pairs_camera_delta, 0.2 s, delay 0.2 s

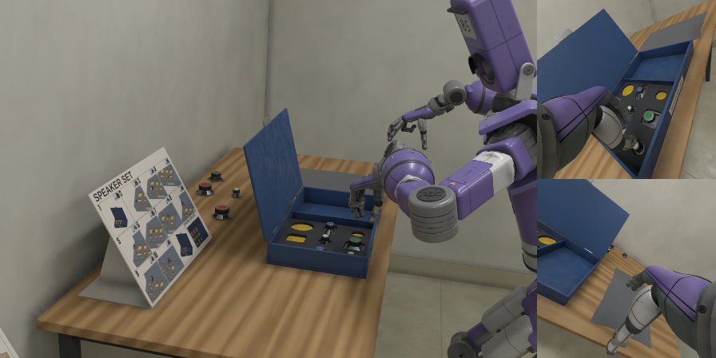R 469 -125 2129, -17 92 36, -93 -27 24, 96, tips 15 -12 123, 23 106 124, 6 106 125, -10 40 66. L 259 98 1681, -4 94 32, 64 28 -72, 26, tips 15 -26 124, 24 -67 126, 6 -67 125, -10 -40 66. Base. Camera 771, 4 -95 -32

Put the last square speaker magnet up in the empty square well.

R: thumb thumb_x=+0 thumb_y=+0 thumb_z=+0 index index_x=-1 index_y=+0 index_z=+0 middle middle_x=+0 middle_y=+0 middle_z=+0 ring ring_x=+0 ring_y=-1 ring_z=+1 | L: position x=+0 y=+0 z=+0 thumb thumb_x=-1 thumb_y=+0 thumb_z=+0 index index_x=+0 index_y=+0 index_z=+0 middle middle_x=+0 middle_y=+0 middle_z=+0 ring ring_x=+0 ring_y=+0 ring_z=+0 | base forward=+4 left=-61 turn_left=+6.5
